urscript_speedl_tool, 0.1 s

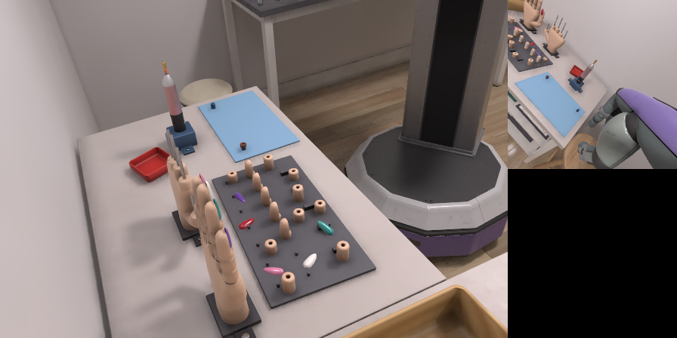R 0 299 985, 0 100 0, -83 0 -55, 11, tips 15 27 122, 15 69 123, 6 36 87, -9 31 78, -18 32 71. Base. Camera 1312, -7 61 79, 99 11 0

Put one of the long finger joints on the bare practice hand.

speedl(in_tool([0.006, 0.003, 0.002, 0.00, 0.00, 0.00]), a=5)
rq_move(226)
set_thumb([0.000, 0.000, 0.000])
set_index([0.000, 0.000, 0.000])
set_middle([0.000, 0.000, 0.000])
set_ring([0.000, 0.000, 0.000])
set_little([0.000, 0.000, 0.000])
set_base([0.262, 0.176, 0.00])
